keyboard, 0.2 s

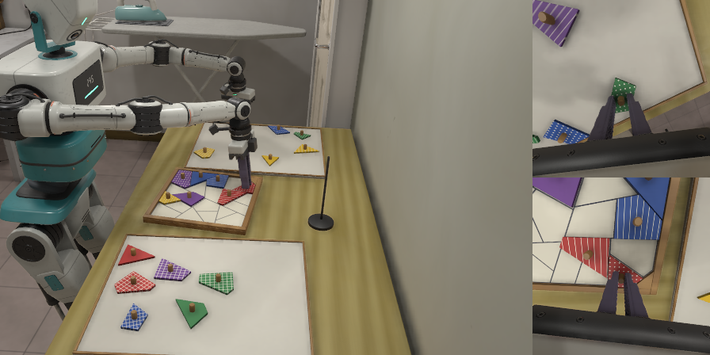R -33 796 1314, 12 99 -2, 26 -1 97, 12. L -77 801 1784, 6 99 11, -91 0 42, 24. Base. Camera 832, 2 51 86, 100 -4 0

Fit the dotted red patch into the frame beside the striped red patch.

R> x12
